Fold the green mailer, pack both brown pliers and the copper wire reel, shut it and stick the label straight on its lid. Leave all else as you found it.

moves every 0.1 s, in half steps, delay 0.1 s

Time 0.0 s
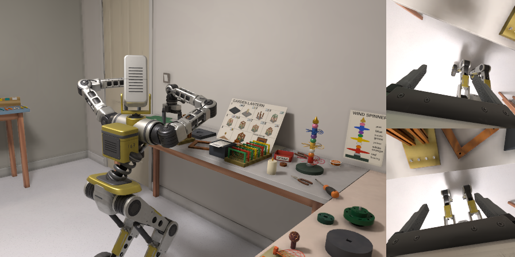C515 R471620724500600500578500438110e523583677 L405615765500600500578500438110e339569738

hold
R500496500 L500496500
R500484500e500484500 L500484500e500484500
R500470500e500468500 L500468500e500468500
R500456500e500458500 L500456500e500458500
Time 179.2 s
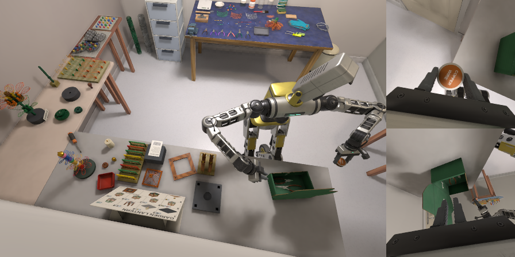C559 R594760323578561487514503599014e516732392 L716779349502593464400500495058e770737418

R493500475498508469500 L394498462
R495498480499506471500 L394498462
R496498489499504484500 L392498463
R499500496500502494500 L393498465e415506398
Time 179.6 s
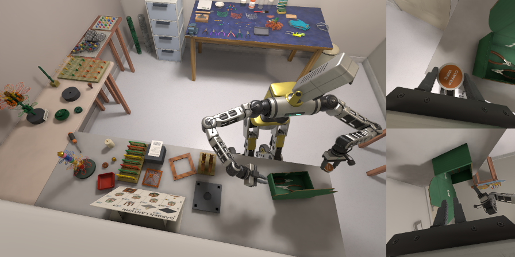C559 R593760318589543483519500598014e516734394 L693779340502593464400500495058e758748390

L393498465e417486410
L394496462e413476420
L394498462e413472430
L394498462e408480441
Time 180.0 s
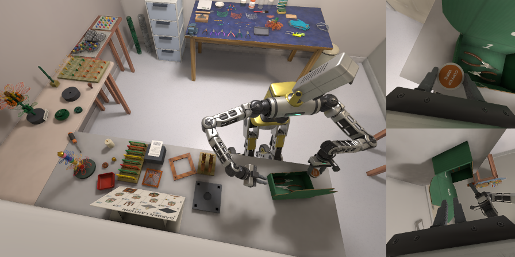C559 R593760317589542482520500598014e516734394 L667779331502593464400501495058e735745366

L397500459e403488451
L400506454
L402510447
L407512445
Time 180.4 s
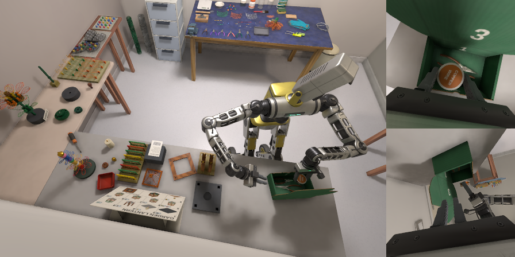C559 R593760318589542482520500598014e516735394 L648780323502593465400501495058e719743358

L426512451
L447512461
L471506478
hold
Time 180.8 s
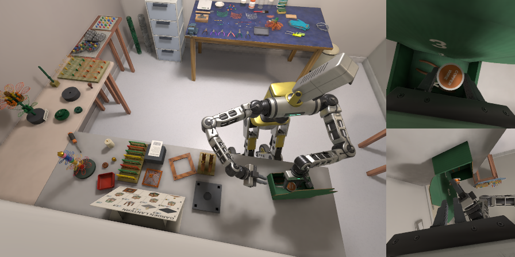C559 R593760318589542482520500598014e516735394 L634782313502593464400501495058e701743355

hold
hold
L495528491
L490554484
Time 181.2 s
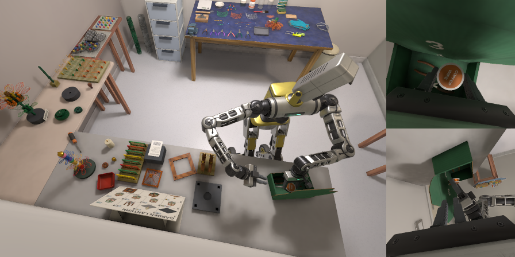C559 R593760318589542482520500598014e516735394 L633783313502593464400500495058e700743355

L490566484500498500500
L493564486e489524506
L494566489e489524506
L497564492e492526507
